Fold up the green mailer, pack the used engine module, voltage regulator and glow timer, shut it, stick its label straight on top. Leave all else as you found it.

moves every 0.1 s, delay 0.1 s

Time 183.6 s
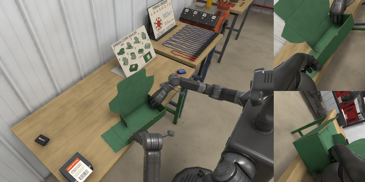C545 R531742456467591524443500418008t516533624i520558626m505555625r488552622l473553609e632716460 L510718368501600498539497408066t515494624i521413625m504412625r488412622l472410609e519716285

R500497498500501501500t500498500i500503500m500503500r500503500l500504500 L501502500
Rt499492499i500509499m500509500r500508499l499511500 L501502500
R500498499499501500500t499486499i500514499m500514500r500519500l498518500 L501502500
R500499499499501500500t499490500i501511500l500516500
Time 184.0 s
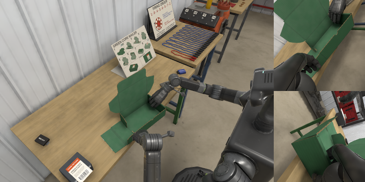C545 R530741455467591523442500419025t516526624i520567625m505565625r488562621l472564610e632716460 L510719368501600498539497408066t515494624i521413625m504412625r488412622l472410609e520717285

Rt499495500i501506500m499507500 L501500499
Rl501504500
Rt500501500
L501499500
R501493501500504500500t500495500i500505500m500506500r500505500l500506500 L492499501500504501500
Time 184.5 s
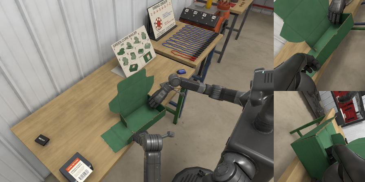C545 R530741455467591523441499419036t515521624i521572625m504572625r488573622l473574609e632716460 L510719368501600498539497408066t515494624i521413625m504412625r488412622l472410609e520717284

R500482502499512501500t500489500i500511500m500512500r500511500l500511500 L475499503500511501500
R500469503497515499500t500488500i500512500m500512500r500512500l500512500 L467499504500514500500
R500460502493512495500 L473499503500512500500
R493461496489508491500i500503500 L485499502500507500500
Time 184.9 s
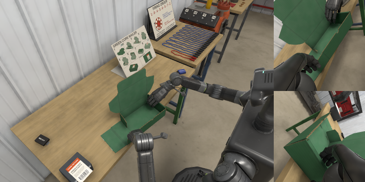C545 R530731456473593524429497430060t515510624i521585625m504584625r488585622l472588610e630713461 L499719369501600497523497403066t515494624i521413625m504413625r488412622l472410609e518714285

R481472485486504487500 L494498501
R472489475485501484500
R467504471486500484500
R473522476489500488500 L501499499
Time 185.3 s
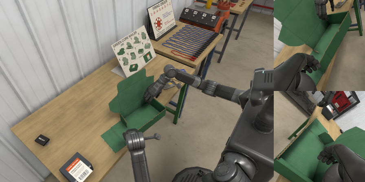C545 R522725449492599507426499433062t515508624i521585625m504585625r488586622l472588610e611705457 L497719370501600497521497402066t515494624i521413625m504413625r488412622l472410609e517713286

R486540487495500494500
R498551496 L499499504
R503554499 L493498512
R504542499500500501500 L491498513
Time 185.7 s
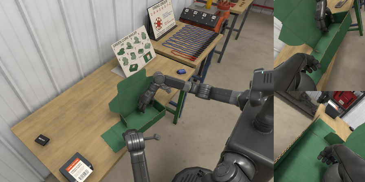C545 R517744443500600500426501433062t515508624i521585625m504585625r488586622l472588610e608710452 L495719371501600497521497402066t515494624i521413625m504413625r488412622l472410609e516713288

R502522499 L494499507
Rt500501501
Rt500502501
Rm501501501
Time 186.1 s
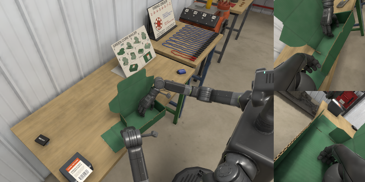C545 R517746443499600500426499433063t515506624i521584625m504585625r488586622l472588610e608711451 L494719373501600497521497402066t515494624i521413625m504413625r488412622l472410609e516713290

Ri501502501
R504515501t500503501m501502501 L500499502
Rt500504501i500503501 L499499503
Ri500503500
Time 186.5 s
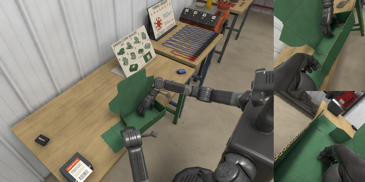C545 R517746443499600500426499433063t515507625i521584626m504585625r488586622l472588610e608711451 L494719373501600497521497402066t515494624i521413625m504413625r488412622l472410609e516713290

Rt500504500
Rt500503500i500501500m500499500
Rt501507500i500497500m500498500
Rt501511500i500495500m500497500 L500501502
Rt501510500i500496500 L500514501
Rt501509500i500497500m500498500 L500529500
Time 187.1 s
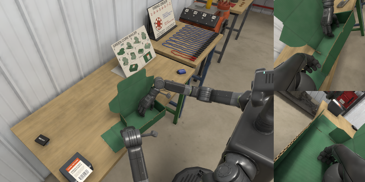C545 R517746443499600501426500433063t515507624i521584625m504585625r488586622l472588610e608711451 L494720374501600498521497402066t515494624i521413625m504413625r488412622l472410609e516714290

Rt501507500i500498500m500499500 L497536502
Rt501506500i500499500 L494533506501501500500
Rt501505500 L488520518
Rt501504500i501500500 L484507529502500501500
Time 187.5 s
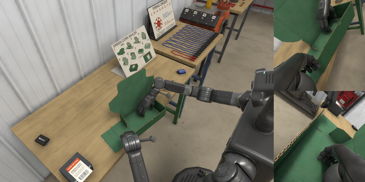C545 R517746443499600501426500433063t515506624i520584625m504584625r488586622l472588610e608711451 L492733375501600498520498402066t515494624i521413625m504413625r488412622l472410609e520718289

Rm500501500 L488502538
Rt501503500 L497501541501500500500
L509499540500500500500
Ri500501501 L520497537499500500500i500498500
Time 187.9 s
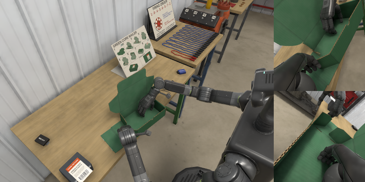C545 R517746443499600501426500433063t515506624i521584625m504584625r488586622l472588610e608711451 L489734391501600500520500402065t515494624i521414625m504413625r488412622l472410609e518719303

L529496530496500500500
L534497524493500499500
L537498513492500499500
L537498504492500499500
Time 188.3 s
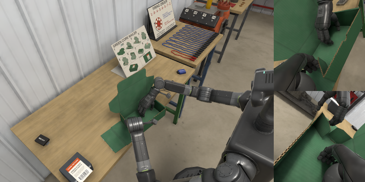C545 R517746443499600500426499433063t515507624i521584625m504585625r488586622l472588610e608711451 L502733401502600492521492402066t515494624i521413625m504413625r488412622l472410609e518719314

L525499499495500499500
L511499499
Li501500501
hold
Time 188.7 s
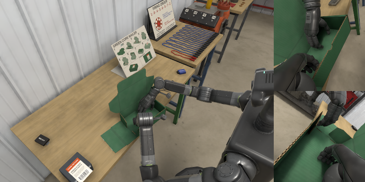C545 R517746443499600500426499433063t515507624i520584625m504585625r488586622l472588610e608711451 L509732400502599488521487403066t515494624i521412625m504413625r488412622l472410609e518719316

hold
hold
Li500501500
L499501500i500502500
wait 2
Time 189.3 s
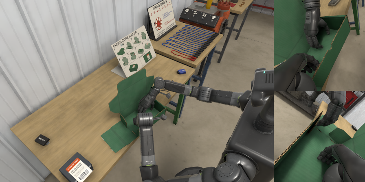C545 R517746443499600500426499433063t515507624i520584626m504585625r488586622l472588610e608711451 L509733400503599488521487403066t515494624i521412626m504413625r488412622l472410609e518719315

hold
R504511502497500502500 L500500500i500502499
R504507502494500506500 L501500499
R504504503492501509500
R504502502492500509500t500501501 L502499499
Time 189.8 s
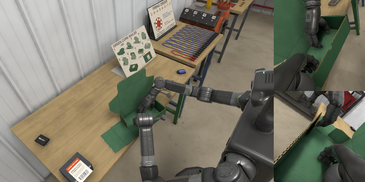C545 R517745443494600496426493433063t515507624i521585626m504585625r488586622l472588610e611714451 L509733400503599488521487403066t515494624i521412625m504413625r488412622l472410609e518720315

R504502501493497506500t500501501 L506499498500498500500
R503504499496495504500t500501501 L511499497500495500500i500503500
R503505498498493502500 L514499496500493500500
R503505497499493501500 L514499497500493500500i500503501
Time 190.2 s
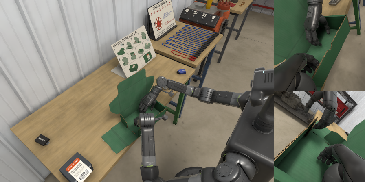C545 R518744443488599489429484431062t516508624i521585626m504585625r488586622l472588610e611714451 L512733399503599488525487404066t515494624i521413625m504413625r488412622l472410609e519721315

R503506498499493501500t498500500 L513499497500494500500i500502501
R503505498499493501500 L513500497500494500500
R503506498499493501500t496500500 L514500497500493499500
R502506498500493501500 L513500498500493499500i501501500
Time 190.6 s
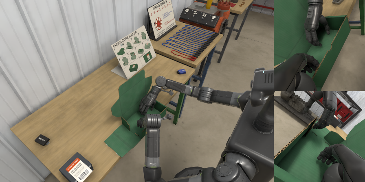C545 R519744442490599488437484424060t517510624i521585626m504585625r488586622l472588610e609713451 L517733398504599488535488407066t515494624i520413626m504413625r488412622l472410609e521723315

R502509499503495498500t495499500 L507499499
R501513499506498495500t495498500 L500500501
R500516499508500493500t494497500 L496500503
R501518499508500493500 L496500503i501501500
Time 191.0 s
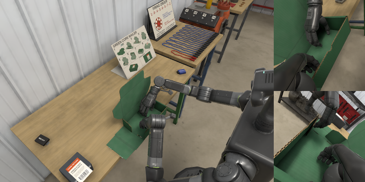C545 R519745442496600495440494421060t517510624i521585626m504585625r488586622l472588610e606710450 L519733398506599489539487409066t515494624i521414626m504413625r488412622l472410609e522723315

R502517500505499496500t493496500 L497500502
L498500502500500501500
Ri501501500
Li500499500
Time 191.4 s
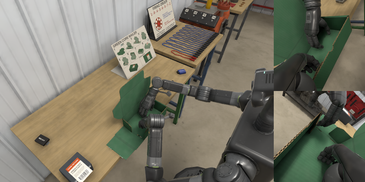C545 R519746441499600500440500420061t515509624i520585626m504585625r488586622l472588610e605709450 L518733398505599489539488409065t515494624i522414626m504413625r488412622l472410609e522723316

L499496501t500502500i500497500m500498500r500498500l500498499
L492478499501501500500t500508500i500490500m500492500r500493500l500494498
L485460495503501501500t500513500i500484499m500487500r500488500l500490496
L478461481508501503500t500516499i500481497m500484500r500485500l500488494
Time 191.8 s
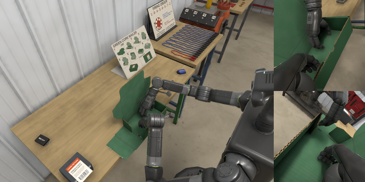C545 R519746441499600500440500420061t515509624i521585625m504585625r488586622l472588610e605709450 L515725397504599491538490408082t515502624i522403626m504405625r487405622l472404607e519720317

Ri501502500 L475474466513500505500i499490498r500491500
Rm500500501 L475489455517500506500i499498500m500494500r500494500e510511434
Rt495497501 L476498451518500507500e522514424
L479505452518501506500e532513420
